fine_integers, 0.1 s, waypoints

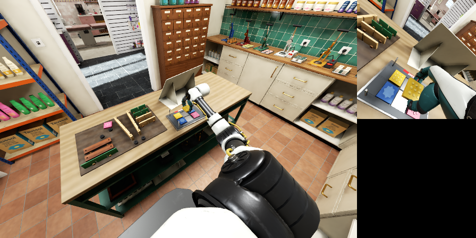R 521 -536 122, 0 0 -100, 99 -14 0, 51, tips 15 14 124, 24 79 125, 7 80 125, -10 43 56, -22 41 51. Base. Head -40 46. Camera 53 -61 693, 53 -44 -72, -64 -77 0
52092,-53594,12168,-23679,-20639,-23,5121,1526,1358,12427,2415,7948,12518,672,8011,12512,-997,4308,5631,-2173,4136,5066,0,0,0,-6986,7986

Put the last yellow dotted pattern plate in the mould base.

52171,-53482,12177,-23674,-20631,14,3682,1614,2798,12241,2267,7150,12450,646,7309,12394,-1009,4330,5626,-2108,4055,5114,-405,-449,-109,-6863,7938
